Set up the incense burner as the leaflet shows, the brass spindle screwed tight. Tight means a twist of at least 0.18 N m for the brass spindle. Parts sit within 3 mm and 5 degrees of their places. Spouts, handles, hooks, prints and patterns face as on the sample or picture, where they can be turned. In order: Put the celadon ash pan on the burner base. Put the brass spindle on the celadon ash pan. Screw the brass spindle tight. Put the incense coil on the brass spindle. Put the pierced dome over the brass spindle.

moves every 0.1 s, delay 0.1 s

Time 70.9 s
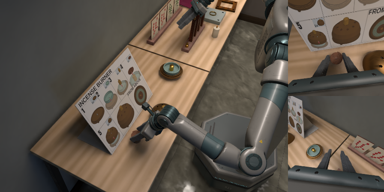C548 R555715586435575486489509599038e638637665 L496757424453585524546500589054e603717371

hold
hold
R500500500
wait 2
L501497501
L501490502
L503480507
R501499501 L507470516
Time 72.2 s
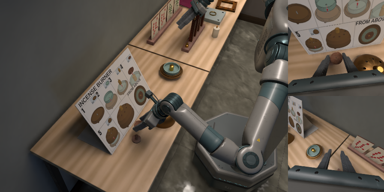C548 R554715586435575486489509599038e638637665 L502747439453585524546500589054e598716372

L528491566e476524530
L528493567e474526535
L529494567e472527539
L529495567
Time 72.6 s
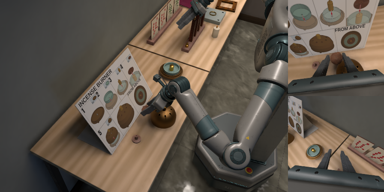C548 R554715586435575486489509599038e638637665 L510745458453585524546500589054e590723382

L529495567
L528495567
L528494567e464510548
L529494567e460496542
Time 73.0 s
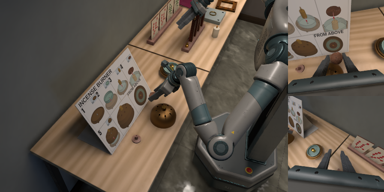C548 R554715586435575486489509599038e638637665 L519744480453585524546500589054e580731398

L529495566e456484539
L529495566e454479541
L529496566e453476546
L529495566e454474551
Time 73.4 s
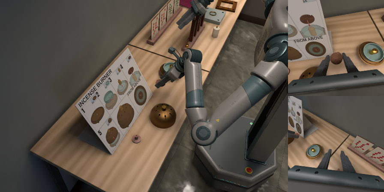C548 R554715586435575486489509599038e638637665 L528742502452585524546500589054e566725411

L529496566e456471556
L529496565e458468560
L528497563e461464561
L526499559e466462559
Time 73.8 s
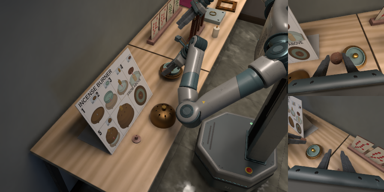C548 R554715586435575486489509599038e638637665 L537741523452585524546500589054e551716431

L523501551e472462552
L519504542e479466543
L514506530e486475530
L509507519e492484519
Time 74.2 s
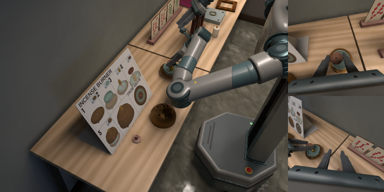C548 R554715586435575486489509599038e638637665 L543743539452585524546501589054e543705446

L505506509e497492509
hold
hold
hold
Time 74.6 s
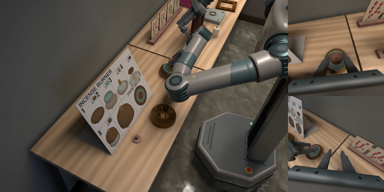C548 R554715586435575486489509599038e638637665 L544744541453585524546500589054e543703449

L501499499
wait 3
L501499498
hold
hold
L501499498
hold
hold
L500501498
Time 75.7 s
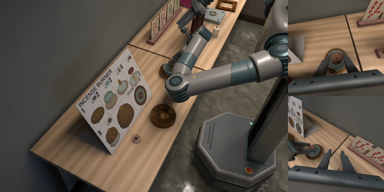C548 R554715586435575486489509599038e638637665 L544744541453585525546500589054e543703448

L500502497
L500504496
L501505496
L501505497
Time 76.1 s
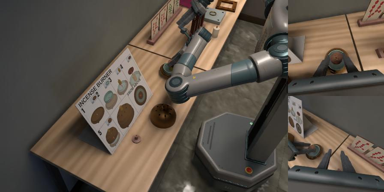C548 R554715586435575486489509599038e638637665 L544746540453585524546500589054e543703447

L501505498
L501506499
L501506499
L501506499
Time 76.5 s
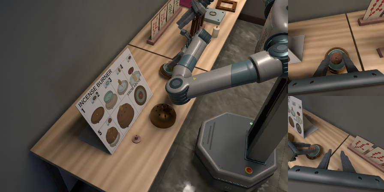C548 R554715586435575486489509599038e638637665 L544748540453585525546500589054e543705446

L501505499
L500504499
hold
hold
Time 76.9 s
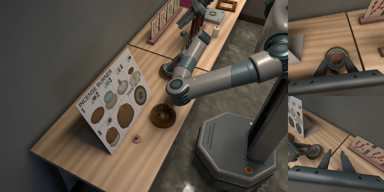C548 R554715586435574486489509599038e638637665 L544749540453585525546500589054e544706446

hold
hold
L501500499500500500514
L501499499
hold
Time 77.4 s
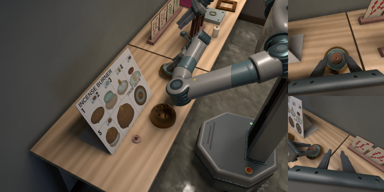C548 R554715586435575486489510599038e638637665 L544749540453585524546500589068e544706446

hold
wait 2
L500494499
L500488499
L499479495
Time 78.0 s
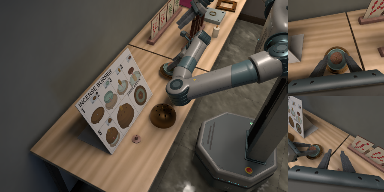C548 R554715586435575486489509599038e638637665 L544748540453585525546500589068e544705446

L497473488500501500500
L493473472
L488476457500502500500e501478450
L484483445500502500500e507479431
